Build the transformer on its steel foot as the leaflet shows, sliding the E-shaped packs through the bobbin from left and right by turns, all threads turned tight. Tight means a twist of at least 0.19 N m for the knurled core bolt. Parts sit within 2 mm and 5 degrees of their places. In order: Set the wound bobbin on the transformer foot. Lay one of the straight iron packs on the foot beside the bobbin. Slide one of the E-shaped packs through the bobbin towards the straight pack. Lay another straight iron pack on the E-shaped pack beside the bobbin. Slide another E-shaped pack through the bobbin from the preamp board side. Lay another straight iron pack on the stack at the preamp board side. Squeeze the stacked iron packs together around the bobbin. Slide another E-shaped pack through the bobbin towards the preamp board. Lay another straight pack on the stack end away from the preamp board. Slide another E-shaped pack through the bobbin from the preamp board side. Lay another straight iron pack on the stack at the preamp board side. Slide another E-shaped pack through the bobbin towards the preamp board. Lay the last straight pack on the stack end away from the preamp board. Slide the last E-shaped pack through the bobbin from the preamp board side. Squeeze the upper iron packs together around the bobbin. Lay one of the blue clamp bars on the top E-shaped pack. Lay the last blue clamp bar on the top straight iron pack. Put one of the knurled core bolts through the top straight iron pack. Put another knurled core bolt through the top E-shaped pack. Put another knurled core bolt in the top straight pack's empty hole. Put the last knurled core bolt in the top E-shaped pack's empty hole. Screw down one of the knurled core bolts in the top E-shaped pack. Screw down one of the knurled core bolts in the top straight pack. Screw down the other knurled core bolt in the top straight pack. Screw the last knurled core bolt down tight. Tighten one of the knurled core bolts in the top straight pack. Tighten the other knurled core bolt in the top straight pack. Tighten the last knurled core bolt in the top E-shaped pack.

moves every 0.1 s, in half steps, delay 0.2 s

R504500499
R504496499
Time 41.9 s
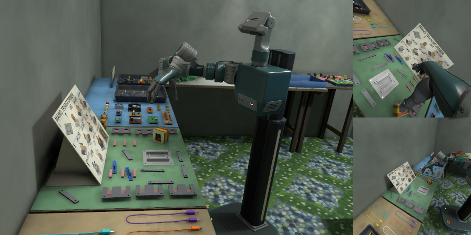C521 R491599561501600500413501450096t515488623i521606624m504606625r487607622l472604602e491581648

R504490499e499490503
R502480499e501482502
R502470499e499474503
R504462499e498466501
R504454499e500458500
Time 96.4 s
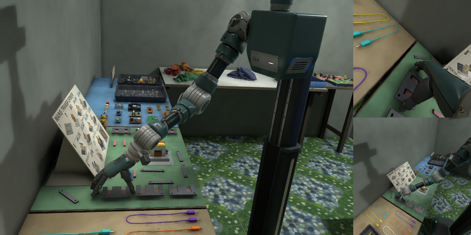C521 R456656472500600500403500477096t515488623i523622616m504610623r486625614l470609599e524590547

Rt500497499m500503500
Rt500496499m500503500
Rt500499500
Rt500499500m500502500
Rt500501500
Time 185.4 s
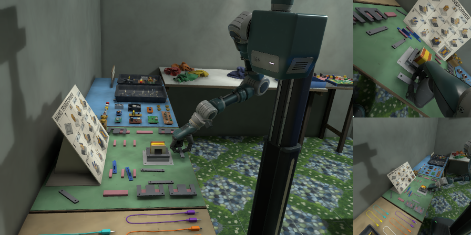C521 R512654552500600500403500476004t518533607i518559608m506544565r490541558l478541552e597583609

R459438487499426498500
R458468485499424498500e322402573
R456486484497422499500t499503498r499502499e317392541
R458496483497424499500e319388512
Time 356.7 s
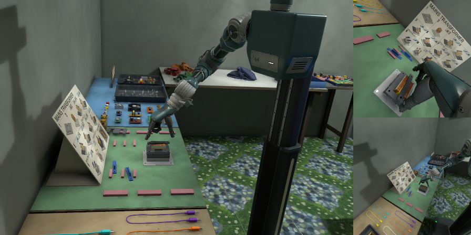C521 R489634546500600500406500466074t515488623i520604625m505550601r490540566l479539559e543567629

Rm501527502
hold
hold
R504518499502504499500
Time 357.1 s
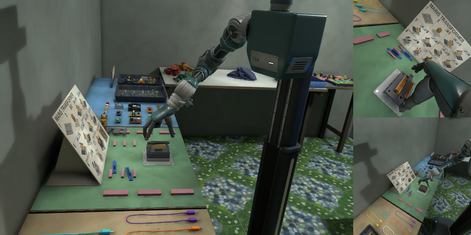C521 R489634546500600500406500466096t515488623i524605625m506603626r490540566l479539559e543567629

R504534499501506497500
R503534497
R503524497500502500500
R504514499
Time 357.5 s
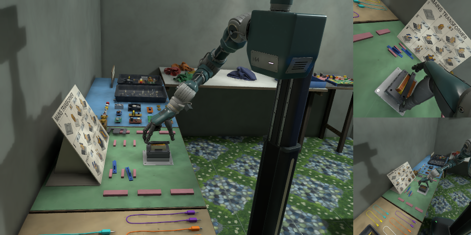C521 R489638546501600501405501469096t515488623i524606624m506606626r490540566l479539559e545570628

R502504499
hold
hold
Rt500502501i500497501m500497500
Rt500508501i500495501m500492499
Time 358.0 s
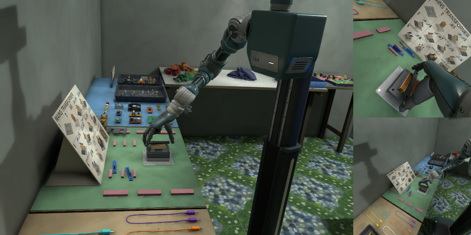C521 R489641546501600501405501469096t515488623i524606624m506606626r490540566l479539559e546572627

Rm500491500
Ri500495500m500495500
Rt500501501m500499500
Rt500505503i500499501m500497501r500500499
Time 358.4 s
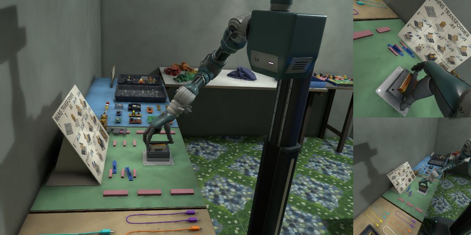C521 R489641546501600501405501469094t515491623i524600625m506601625r490540566l479539559e546572627

Rt499509503i500498501m500494500r500500497l500500498
Rt499512503i500496501m500492500
Rr500500497l501500497
Rt500510502r500500497
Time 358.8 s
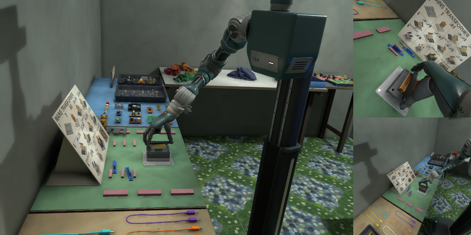C521 R489641546501600501405501469092t515493624i524598626m506601625r490540565l479539559e546572627

Rt500508502m500491501r500500497l501501498
Rm500490501r500500497l500500498
Rr500500497l500500498
R503498497
R503490490t499509502r500501498l500501498
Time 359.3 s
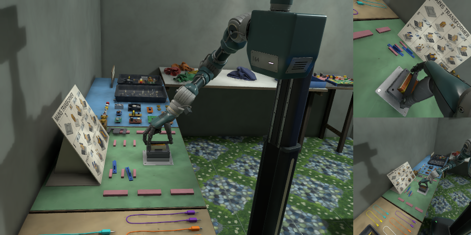C521 R489641546501600501405501469089t516494625i524595627m506602625r490540560l479540555e546572627

R504482482500504500500
R506486464498508501500e496522478
R508498452497508499500r499501499l500501499e500538464
R507516461497506499500e507536466
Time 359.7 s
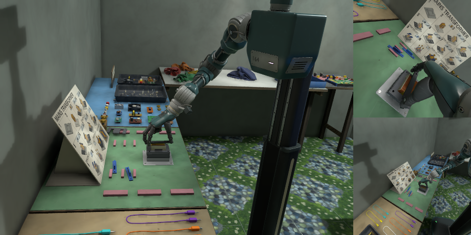C521 R490639544501600501404501470089t515494625i524595627m506602625r490541558l479541552e546573626

R505530479500504500500e511524477
R503530497500502500500r500501499
R501524504
R501514504
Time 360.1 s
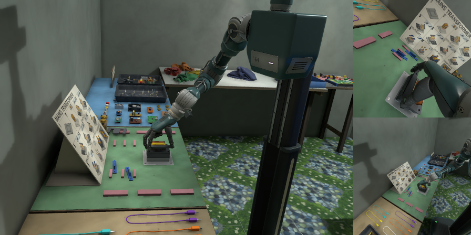C521 R491642536502600499403502475089t515494625i524595627m506602625r490542557l478542552e547580619

hold
hold
hold
hold
Rt499508501r500501499
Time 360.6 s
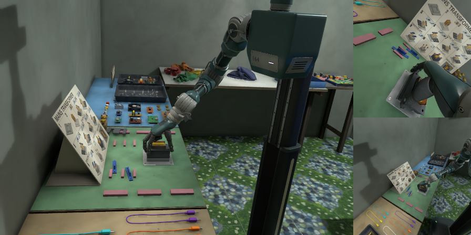C521 R490646537502600499403502475089t515494625i524595627m506602625r490542556l478542551e548581618

hold
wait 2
R501500502
R499502504501500502500
R499504503
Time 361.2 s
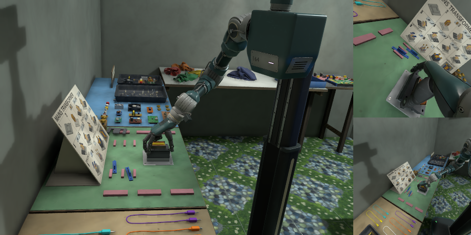C521 R490646537502600499403502475088t515495625i524595627m506601625r490543556l478542551e548581618

R502504499
hold
hold
R502500499
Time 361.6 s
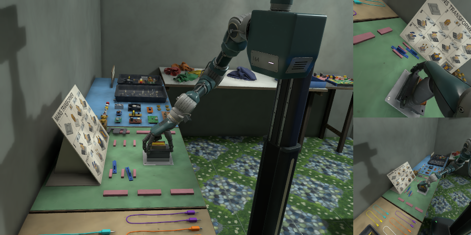C521 R490646538501600499403501475088t515494625i524595627m506601625r490543556l478542551e548581618

hold
hold
Rt499506501i500499500m501492500
Rt500502500m500497500
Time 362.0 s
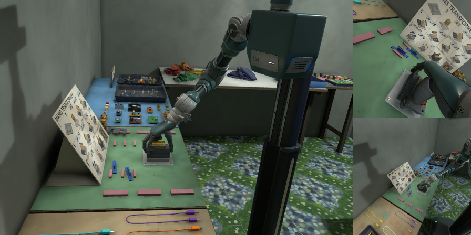C521 R490646538501600499403501475088t515494625i524594627m506601625r490543556l478542551e548581618

Rt500499500i500501500m500501500
Rt500499500i500503500m500502500
Rt500499500i500503500m500502500
Rt500498500i500503500m500502500
Rt500496499i500505499m500503500r500499501l500499501
Ri500506498r500499502l500498504
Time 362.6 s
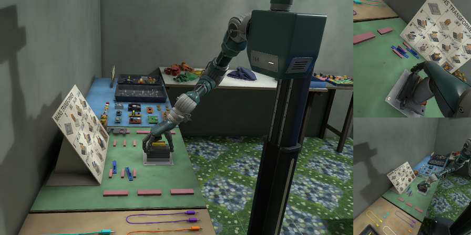C521 R490647538501600499403501475093t515492624i524597627m506603625r490543556l478542551e548581618

Ri500505498r500498506l500499503
Rr500499504l501498503
Rt500499500i500505498l501499504
Rr500498503
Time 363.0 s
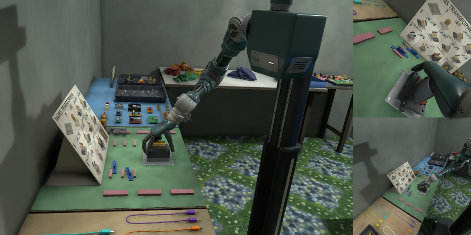C521 R490647538501600499403501475096t515489623i523600626m506606625r490541559l478540554e548581618

Rr500498503l500501503
Rr500499503l500500502
hold
R503498497r500501501
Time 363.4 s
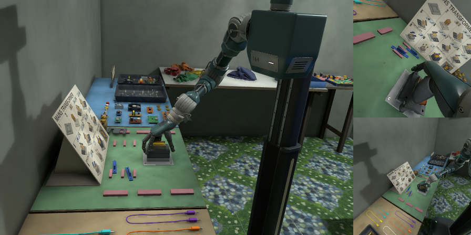C521 R490647538501600499403501475096t515488623i523601626m506606625r490539563l479539558e548581618

R505484490i501505498r500501501
R503466484r500501501
R487454500500502500500
R467450527500504500500
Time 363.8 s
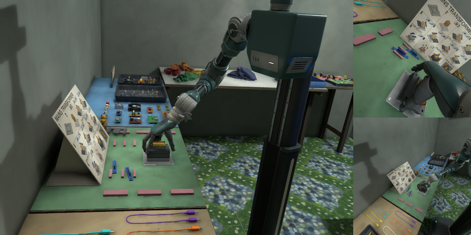C521 R490644537501600499403501475096t515488623i523601626m506606625r490540565l478539559e548581618

R449462563499508498500
R437476589501510497500e469428556
R430486600502508499500e469422556
R430490600500508500500e475424547
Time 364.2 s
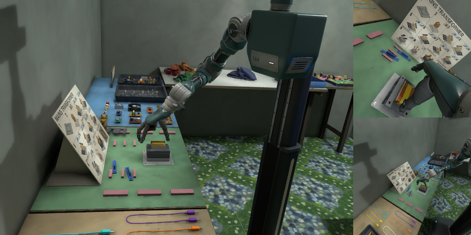C521 R482636545502600499402502479096t515488623i524601626m506606625r490540566l478539559e544575623

R430492600500510500500
R430494600502510499500
R430500600502508499500
R432506599501508497500
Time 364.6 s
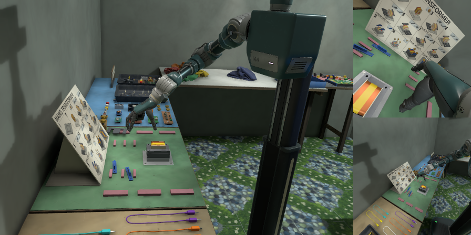C521 R466634567503600499401503486096t515488623i524601626m506606625r490540566l478539559e538559633

R434520599501510497500
R434534594500510500500
R443544582500508500500
R453544570503506501500
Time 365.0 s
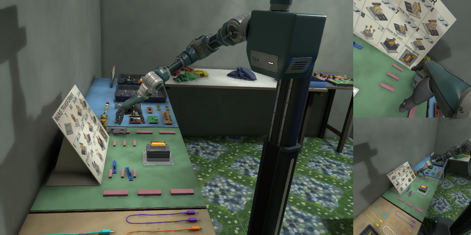C521 R451637589505600500400505493096t515488623i524601626m506606625r490540566l478539559e533550636

R467534550503504501500
R479522531
R492510513500502500500
hold
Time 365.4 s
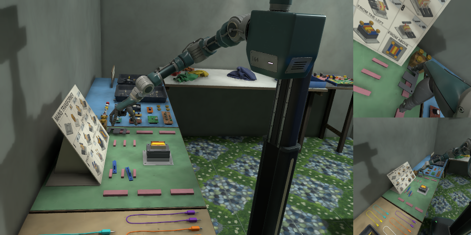C521 R442645602505600500400505496096t515488623i524601626m506606625r490540566l478539559e530554632

hold
hold
hold
R506512500
R509524501502502499500
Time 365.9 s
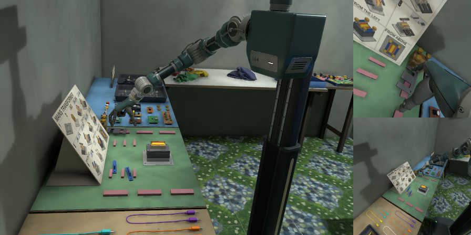C521 R440647604505600500400505497096t515488623i524601626m506606625r490540566l478539559e529555631

R509524501
R506520498
R504516499
R504512499
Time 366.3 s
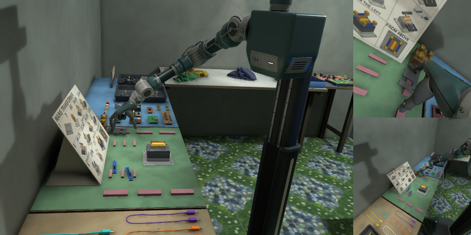C521 R441651604506600500400506498096t515488623i524601626m506606625r490540566l478539559e529558630

R502504499
R504502499i500505498
Ri500505498
Ri500505498
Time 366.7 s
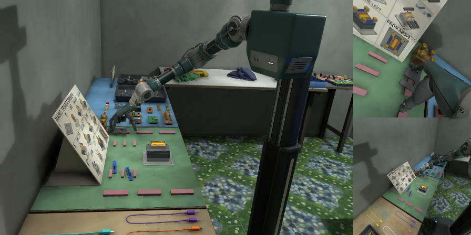C521 R441654604505600500400505498096t515488623i524602625m506606625r490540566l478539559e529560628

Ri500505498
Ri500505498
Ri500505498
R506498500i500503499
Ri500501500
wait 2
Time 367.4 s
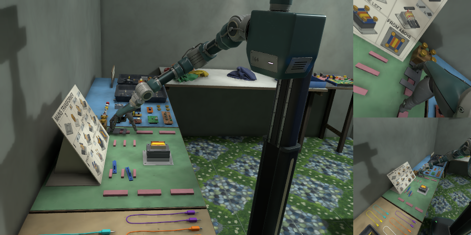C521 R441654604506600500400506498096t515488623i523606624m506606625r490540566l478539559e530560628

R511496502500496500500
R521496505500490500500m501499500
R525498506500488500500
R527500505500488500500
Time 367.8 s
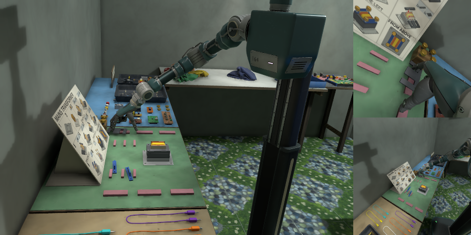C521 R442654605506600500400506496096t515488623i523607624m506607625r490540566l478539559e530559629

R525500506500488500500i500499501m500499501
R523500504500490500500
R516500503500494500500i501498501m500498501
hold
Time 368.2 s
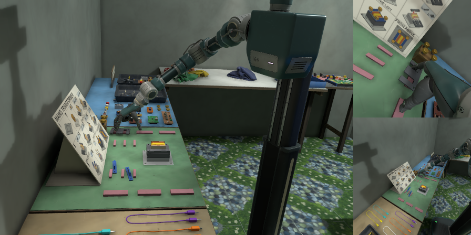C521 R447654606505600501401505487096t515488623i523607624m507608625r490540566l478539559e531555632

R506500498
hold
Rm499497500
Ri500499500
Rm499497500
hold
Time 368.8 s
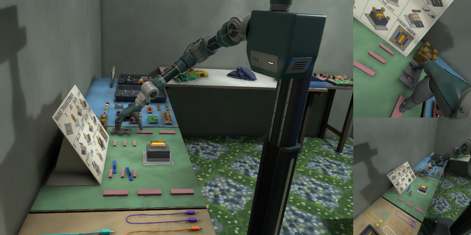C521 R448654607505600501401505485096t515488623i524606624m507607625r490540566l478539559e531553633

hold
hold
Ri500501500
Rm500499501
hold
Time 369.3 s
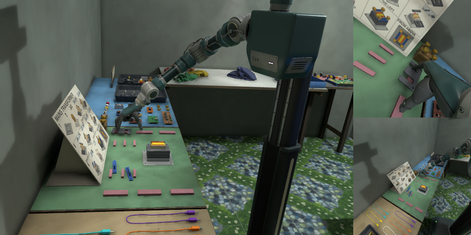C521 R448654607505600501401505485096t515488623i524605624m506606625r490540566l478539559e531553633

hold
Ri500499500
Rm501499500
Ri499499500
hold
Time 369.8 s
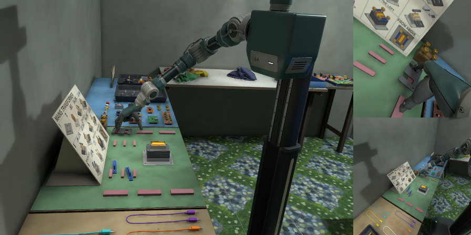C521 R448654607505600501401505485096t515488623i524606624m506606626r490540566l478539559e531554633

R508498499i499499500
R510496498i500497501
R508486499i500496501m500501500
R501474497i500495502
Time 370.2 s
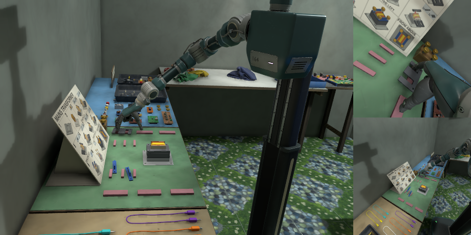C521 R448654607505600501401505485096t515488623i523606624m507605626r490540566l478539559e531553633

R487470498501504502500i500500501
R469474496500510506500i501503500
R462486495498512507500i501503499
R464496496498510507500
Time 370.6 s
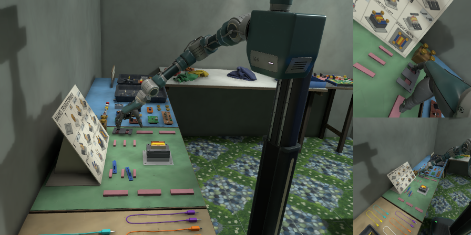C521 R448650607505600501401505487096t515488623i523603625m507606626r490540566l478539559e531551634

R478500497499506504500
hold
R504498499
hold
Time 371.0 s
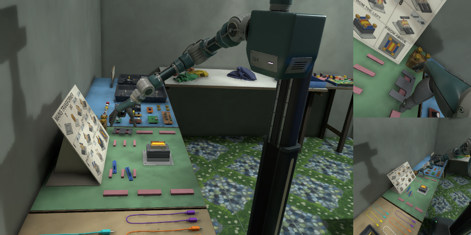C521 R440649606501600500400501493096t515488623i524605624m507606626r490540566l478539559e530556631

hold
Ri499500500r500500501
Rm499500500r500496509l500500502
Ri498500500m498500500r498509538l501500523
Ri498500500m498500500r497543553l498521545
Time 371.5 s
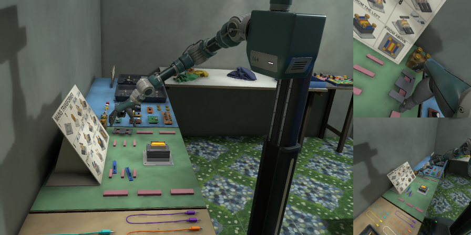C521 R440649606500600500400500494096t515488623i524605624m507606626r490540566l478539559e530556631

Rm498500500r497561542l492555541
Ri499500500r499551516l492559519
Rr500528500l496538499
Rr500513498l500515495
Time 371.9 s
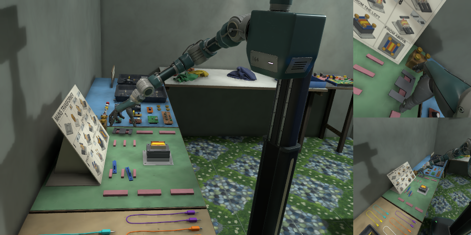C521 R440649606500600500400500494096t515488623i522606624m504606626r487577622l476561606e530556631

Rt500501501i500499501m500499500r500505499l501507496
R505508496t500504502i500498501
R507522491t500501500i500499500
R507526491501498502500m500499500
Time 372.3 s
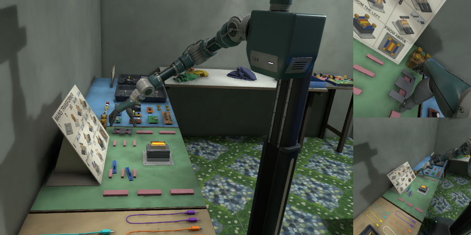C521 R440649606500600500400500494096t515488623i521605624m504606626r487606622l472600604e530556631

R506522494
R506518498i500501500
R504514499
R504508499
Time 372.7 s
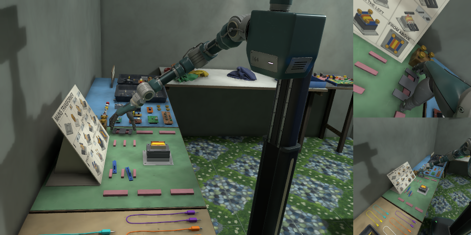C521 R440654605500600500400500493096t515489623i521604625m504605626r487605622l473600604e531560629

R504502499
hold
hold
Rt502511502i501505498m500496500r499509497l498503499
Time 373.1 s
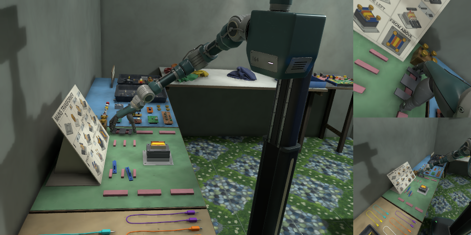C521 R440656605500600500400500493096t515489623i521605624m504605626r487605622l473600604e531562628

Rt503514503i501504499
Rt503514502i501504499r499509497l499503498
Rt503514501i500505498m500495500r500507497l499505497
Rt502515500i500505497m501493500l498506496
Rt502517500m501490501l498506496
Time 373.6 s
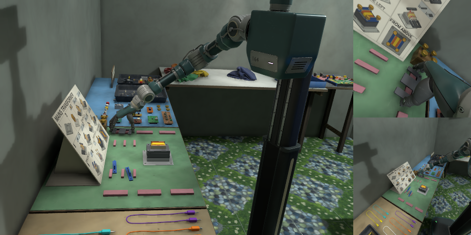C521 R440656605500600500400500493094t518498625i522610623m504605625r486616619l471604603e531562628

Rt501521500m501490501l499503498
Rt501523499i500504498m501490501
Rt500523499
hold
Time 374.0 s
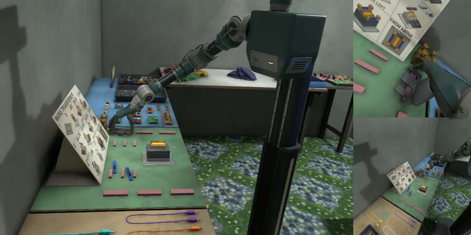C521 R440656605500600500400500493091t521503625i522612622m504608624r486619617l469609599e531562628

hold
hold
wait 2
R502496499
hold
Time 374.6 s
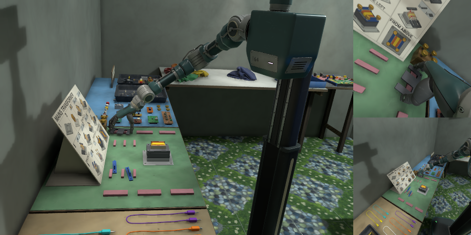C521 R440656605500600500400500493091t521507625i522614621m504611624r486619617l469610598e531562628

hold
hold
R509478497
R519462493
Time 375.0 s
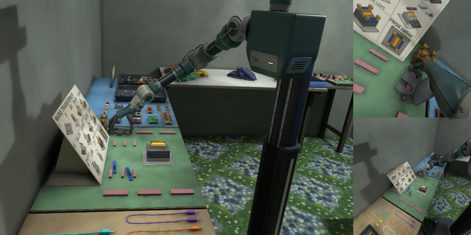C521 R440656605500600500400500493091t521507625i522614621m504611624r486619617l469610598e530562628

R537452480500498500500
R560450461500494500500e526458535
R581454443500490500500
R594464430499490498500
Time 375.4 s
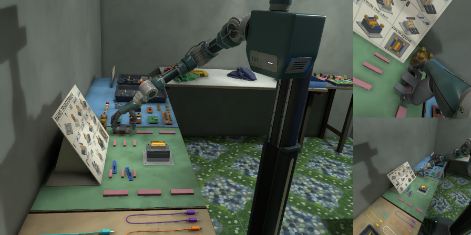C521 R445649602500600500400500492091t521507625i522614621m504611623r486619617l469610598e533558632

R602480423497490499500
R602490423498488501500
R602498423500488500500
R600500423499488498500
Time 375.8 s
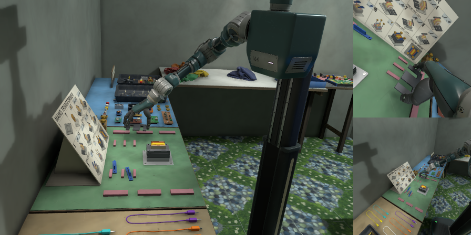C521 R465642587500600500401500484091t521507625i522614621m504611623r486619617l469610598e544554638

R590504425499490498500e544528493
R575508430499492498500e533532486
R545510443e521534482
R519512459500498500500e508530480
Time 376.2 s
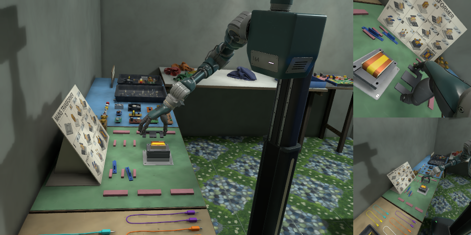C521 R485643571500600499403500477091t521507625i522614621m504611623r486619617l469610598e556561637

R504508477
hold
R501500497
hold
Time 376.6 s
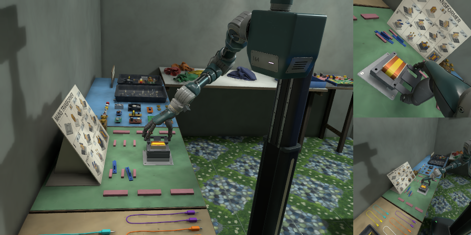C521 R489645564500600500403500475091t522507625i522614620m504611623r486619617l469610598e559567633

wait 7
R500500500
hold
hold
hold
